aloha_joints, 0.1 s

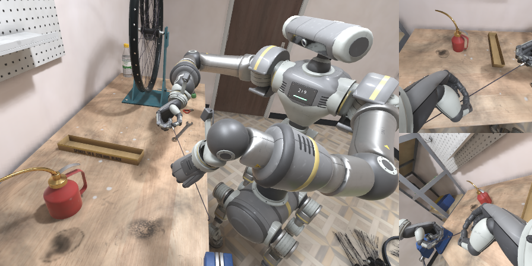R joints 78 76 -71 124 -136 23 -50, 602 -180 1086, 31 91 -28, 90 -37 -21, 0, tips 15 31 90, 16 45 92, 5 36 59, -8 34 52, -18 33 47. L joints 95 16 -70 67 94 -79 39, 645 -55 1045, -59 -32 -74, -79 42 45, 0, tips 14 -33 90, 16 -43 91, 6 -37 57, -8 -34 51, -18 -34 47. Torso joints 223. Camera 938 215 1413, -64 -55 -54, -71 69 13
[1.658, 0.271, -1.215, 1.164, 1.646, -1.386, 0.674, 0.00, 0.014, -0.033, 0.090, 0.016, -0.043, 0.091, 0.006, -0.037, 0.057, -0.008, -0.034, 0.051, -0.018, -0.034, 0.047, 1.360, 1.323, -1.236, 2.164, -2.374, 0.409, -0.870, 0.00, 0.015, 0.031, 0.090, 0.016, 0.045, 0.092, 0.005, 0.036, 0.059, -0.008, 0.034, 0.052, -0.018, 0.033, 0.047, 0.223]

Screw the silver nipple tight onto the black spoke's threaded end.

[1.658, 0.271, -1.215, 1.162, 1.647, -1.386, 0.672, 0.00, 0.014, -0.035, 0.089, 0.016, -0.040, 0.089, 0.005, -0.037, 0.057, -0.008, -0.035, 0.051, -0.018, -0.034, 0.047, 1.468, 1.292, -1.248, 2.145, -1.998, 0.642, -0.854, 0.00, 0.015, 0.034, 0.089, 0.017, 0.042, 0.090, 0.005, 0.036, 0.058, -0.009, 0.034, 0.051, -0.018, 0.034, 0.047, 0.223]
